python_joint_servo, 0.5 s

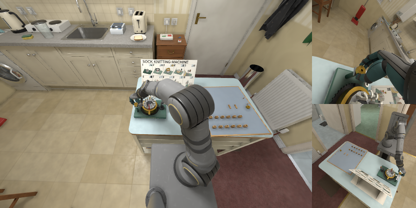R joints -42 22 -11 108 54 29 -74, 421 306 126, -2 0 -100, 44 90 -1, 21, tips 12 22 104, 20 55 105, 6 56 105. Torso joints 536. Base. Camera 12 161 698, 59 1 -81, 2 -100 0
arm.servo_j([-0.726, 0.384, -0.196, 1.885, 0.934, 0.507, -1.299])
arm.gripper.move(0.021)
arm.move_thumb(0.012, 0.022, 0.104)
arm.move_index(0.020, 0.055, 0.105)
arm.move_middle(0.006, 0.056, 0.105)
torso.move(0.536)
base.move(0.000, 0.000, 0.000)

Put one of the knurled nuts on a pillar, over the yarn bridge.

arm.servo_j([-1.696, 0.599, -1.073, 1.954, 0.505, 0.341, 0.205])
arm.gripper.move(0.006)
arm.move_thumb(0.014, 0.034, 0.101)
arm.move_index(0.019, 0.048, 0.103)
arm.move_middle(0.005, 0.050, 0.102)
